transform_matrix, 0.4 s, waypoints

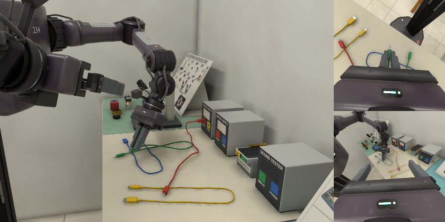R 395 -258 337, 20 92 -34, 97 -24 -7, 110. L 386 93 68, -34 -40 -85, -76 65 0, 9. Base. Camera 590 -699 433, -13 95 -30, 99 13 0
right matrix: 0.144 0.968 0.204 0.395 0.313 -0.240 0.919 -0.258 0.939 -0.069 -0.338 0.337; gripper: 0.110
left matrix: -0.556 -0.757 -0.345 0.386 -0.645 0.654 -0.396 0.093 0.525 0.002 -0.851 0.068; gripper: 0.009
base: 0.000 0.000 0.000

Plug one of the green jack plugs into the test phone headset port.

right matrix: 0.144 0.968 0.204 0.396 0.314 -0.240 0.918 -0.258 0.938 -0.068 -0.339 0.337
left matrix: -0.218 -0.966 -0.137 0.419 -0.820 0.258 -0.510 0.084 0.529 0.001 -0.849 0.084; gripper: 0.000
